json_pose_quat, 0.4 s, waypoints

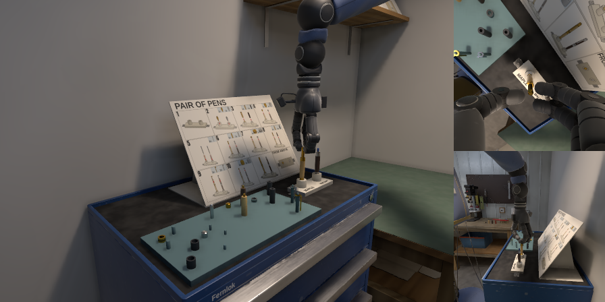R 633 -349 118, 0 0 -100, 62 -78 0, 13, tips 0 -18 159, 15 17 160, -15 16 160. Base. Camera 304 400 312, 62 -75 -23, -77 -63 -2
{"arm": {"position": [0.633, -0.349, 0.118], "rotation": [0.000, -0.945, -0.328, 0.000], "gripper": 0.013, "thumb": [0.000, -0.018, 0.159], "index": [0.015, 0.017, 0.160], "middle": [-0.015, 0.016, 0.160]}, "base": [0.000, 0.000, 0.000]}

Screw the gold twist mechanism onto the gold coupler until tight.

{"arm": {"position": [0.633, -0.351, 0.118], "rotation": [0.001, -0.918, -0.397, 0.001], "thumb": [0.000, -0.019, 0.159], "index": [0.015, 0.018, 0.160]}}
